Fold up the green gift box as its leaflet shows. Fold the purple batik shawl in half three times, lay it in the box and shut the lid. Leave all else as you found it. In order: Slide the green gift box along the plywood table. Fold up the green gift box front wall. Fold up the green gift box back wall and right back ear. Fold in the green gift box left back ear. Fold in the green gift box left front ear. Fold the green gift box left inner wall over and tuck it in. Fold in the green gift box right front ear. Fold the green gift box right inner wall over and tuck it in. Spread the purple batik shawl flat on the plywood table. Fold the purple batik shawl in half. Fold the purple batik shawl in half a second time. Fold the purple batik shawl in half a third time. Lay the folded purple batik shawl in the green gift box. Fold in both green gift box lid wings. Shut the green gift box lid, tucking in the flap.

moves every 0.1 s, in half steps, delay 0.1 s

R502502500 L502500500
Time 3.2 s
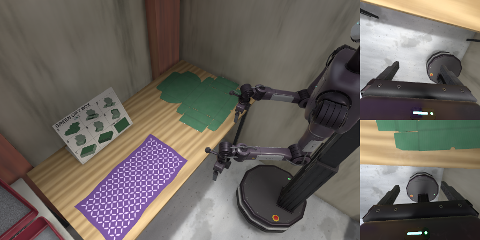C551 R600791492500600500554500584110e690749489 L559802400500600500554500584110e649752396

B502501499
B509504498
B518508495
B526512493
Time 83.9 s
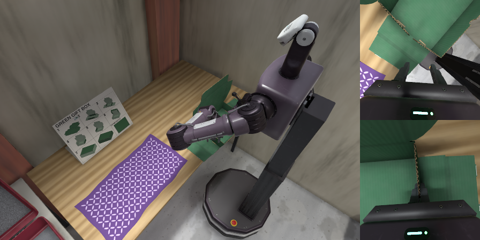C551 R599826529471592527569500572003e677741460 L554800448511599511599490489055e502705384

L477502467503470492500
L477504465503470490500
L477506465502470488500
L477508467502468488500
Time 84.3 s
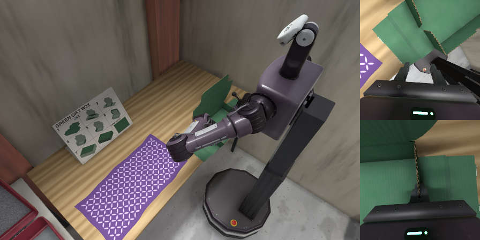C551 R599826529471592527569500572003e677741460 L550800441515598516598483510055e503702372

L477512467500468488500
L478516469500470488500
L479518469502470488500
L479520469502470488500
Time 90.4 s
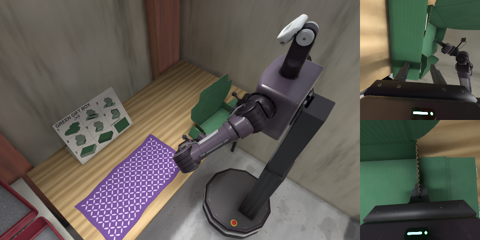C551 R599826530471591528569500572003e677741460 L551808459560550562535414536055e510712367

L491504511484502516500
L489506512479502521500
L491508507475502524500
L491506505475502526500
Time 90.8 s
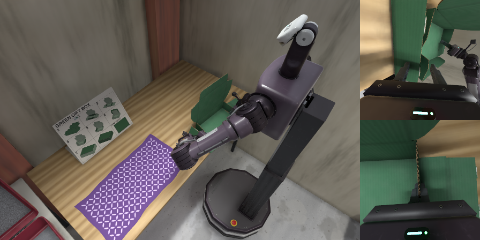C551 R599826530471591529569500572003e677741460 L549808460555564554545423545055e507709370

L490506503477502525500
L490508503477502523500
L490510501475502524500
L490510499475500526500
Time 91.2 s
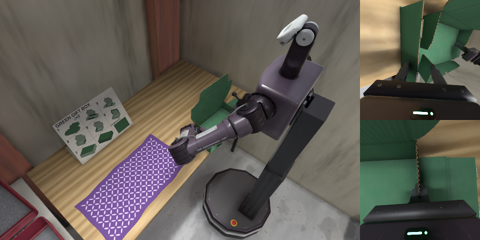C551 R599826530471591528569500572003e677741460 L546809461542581540558442557055e505708375

L490510497477500525500e490496546
L490512497477500525500
L488512498477500525500
L487514494475500526500
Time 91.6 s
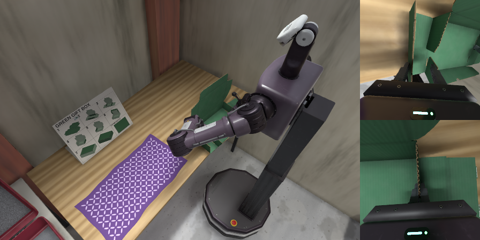C551 R599826530471591528569500572003e677741460 L544811460525594524567465565055e503707384

L487516492475500526500
L484518490477500525500
L486516490481500521500
L489514493486500514500
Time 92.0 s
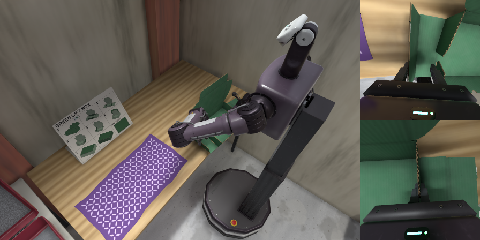C551 R599826530471591528569500572003e678741460 L541815458505600505571492570055e504710399

L494508497493500507500
hold
hold
L502502500
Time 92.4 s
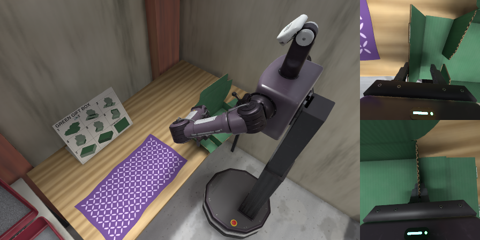C551 R599826530471591528569500572003e677741460 L539816457501600501572499570055e505711401

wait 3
L504504499
hold
L502502502
hold
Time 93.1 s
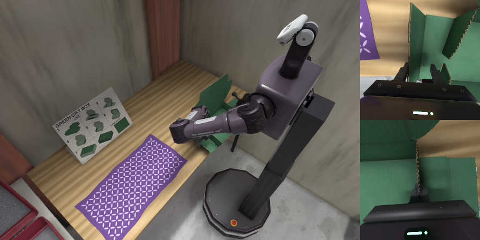C551 R599826530471591528569500572003e678741460 L540816457501600501572499570055e505711401

hold
Le503508495
Le513528478
Le523544464
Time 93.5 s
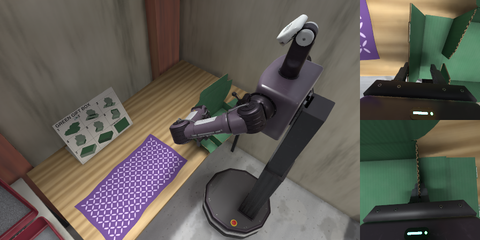C551 R599826530471591528569500572003e678741460 L540816457501600501572499570055e505712401

Le527548464
Le532548465
Le536548469
Le538546470
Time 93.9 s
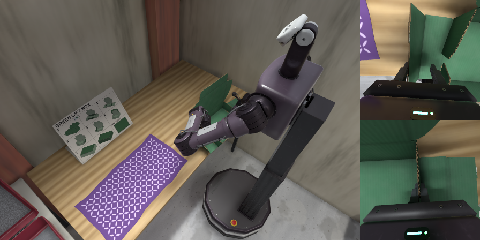C551 R599826530471591528569500572003e678741460 L540816457501600501571499570055e511722393

Le552558465
R503524495 Le551550473
L502502502e548542479
Le552540483
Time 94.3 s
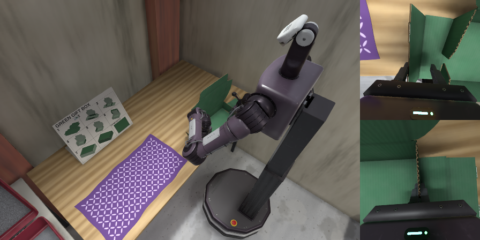C551 R599826530471591528569500572003e677741460 L540816457501600501572499570055e520731387

Le554540484
Le559538488
Le561536491
Le564532495
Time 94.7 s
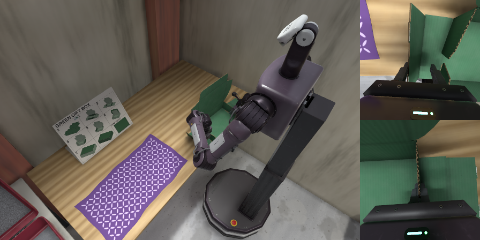C551 R599826530471591529569500572003e677741460 L540816457501600501572499570055e532740383

Le566530499
Le569528501
Le569524503
Le567520505
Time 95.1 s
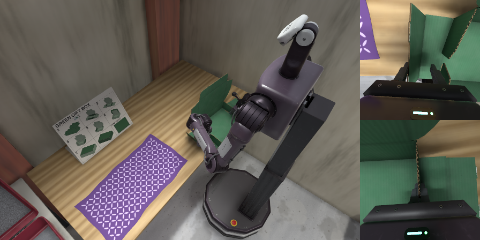C551 R599826530471591529569500572003e677741460 L540816457501600501572499570055e550748383

Le545512504
hold
hold
hold
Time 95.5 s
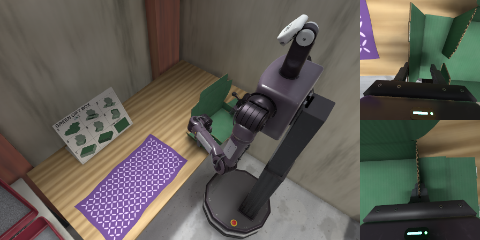C551 R599826530471591528569500572003e677741460 L540816457501600501572499570055e556750383

L496506501498500502460
L494510501498500502460e501500494
L496508501500500502460
hold
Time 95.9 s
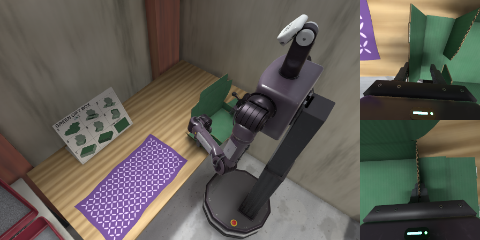C551 R599826530471591528569500572003e677741460 L539817457500600500572500570047e556750383

L500502502500500500460
hold
hold
hold
hold
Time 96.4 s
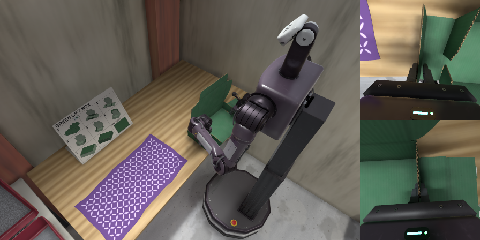C551 R599826530471591528569500572003e677741460 L539817457500600500572500570016e556750382

hold
hold
R506522497
hold
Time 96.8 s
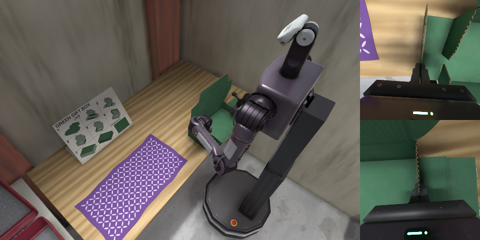C551 R599826530471591528569500572003e677741460 L540816457500600501572499570002e556750382

hold
L495498497496500503500
L496492499497500505500e530508516
L498486500495500505500e560512524
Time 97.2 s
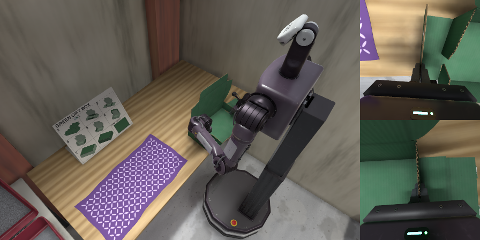C551 R599826530471591528569500572003e677741460 L540816458500600501572499569002e557750383

L498482498493498505500e575510528
L502482500493498507500e566504527
R506524497 L502484500493498507500e552502527
L505484503493498505500e541500523
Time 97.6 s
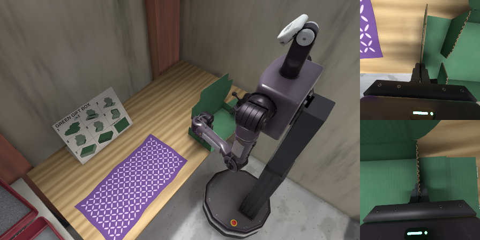C551 R598826530470591528569501572003e677741460 L540811458497600497572504569002e570751388

R506522497 L507482507493500505500
L509484509493500505500
L512486511495498505500
L514486514495498505500e511500507
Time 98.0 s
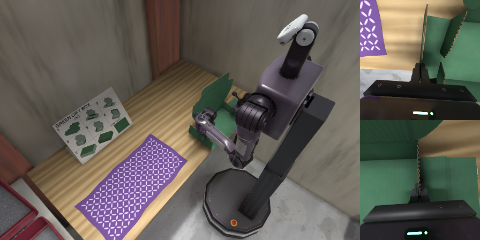C551 R599826530469591527569502572004e677741460 L542807459492599492571511569002e577751392

L516486516497500505500e507500505
R503524495501500494506 L519486520496500503500e505498507
R506524497 L521488521496500503500
L521490521496500503500
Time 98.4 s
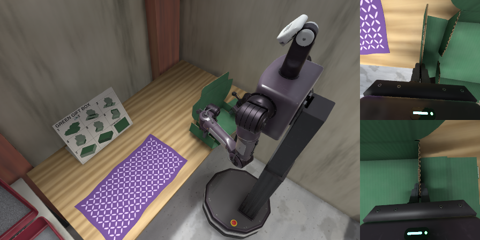C551 R598826529470591527569502572004e677741460 L544804461486598487570519568002e578751393

L519492522497500505500e497502508
L519492520497500505500e493502507
L517492520497500505500e493500509
L519494522497500505500e491500509
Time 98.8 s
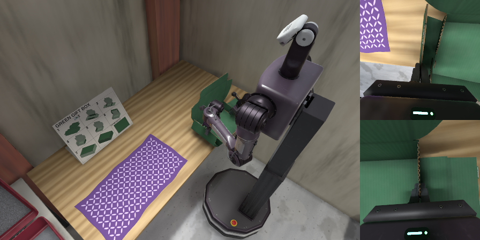C551 R598826529471591528569500572004e677741460 L547802464482597483570525567002e577751395

L519496520496500503500e491500509
L517498520496500503500e491500511
L517498520497500505500e490500514
L519500522497500505500e492498515
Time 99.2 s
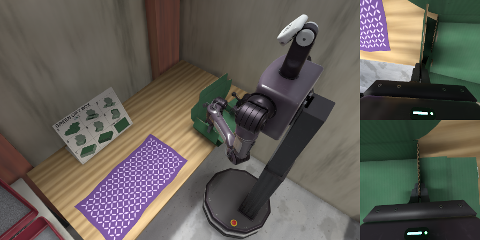C551 R598826529471591528569500572004e677741460 L551800468478595478568531566002e574751398

L519500522497500505500e490498517
L517502518498498502500e489498512
L510504513498498502500e489500506
L505504507500500500500e492500501
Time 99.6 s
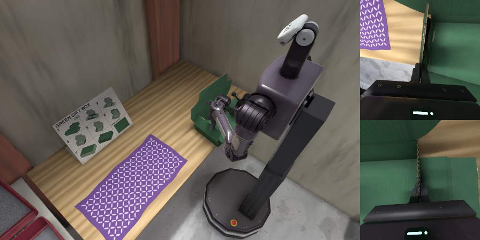C551 R598826529471591528569500572004e677741460 L554800471474593475567536565002e573751401

hold
R508524499
hold
L503506506502500498540
L503506506502500498540
L503506506502498498540
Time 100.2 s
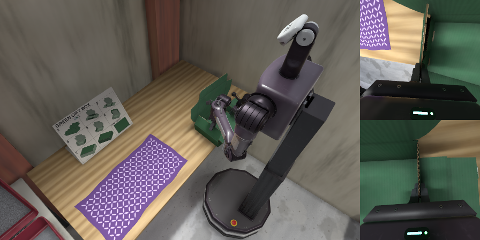C551 R598826529471591528569500572004e677741460 L554800471474593474567537565002e572751401

L503506504502498498540
L500502502502500500539
hold
hold
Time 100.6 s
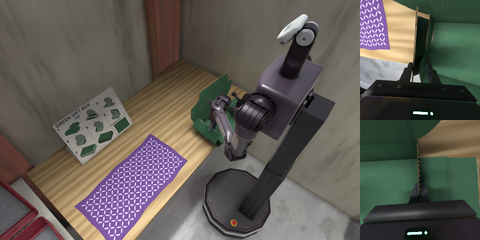C551 R598826529471591528569500572004e677741460 L554800471474593475567536565045e571751401

hold
hold
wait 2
L503500504506502499500
L503498504514502498500
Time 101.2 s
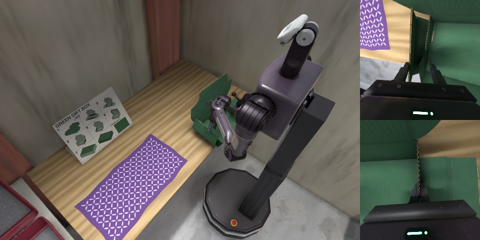C551 R598826529471591528569500572004e677741460 L554800471474594476567535566055e571751401

L500496502522502499500
L498494500530504498500
L498492500532504498500
L496492499532504496500
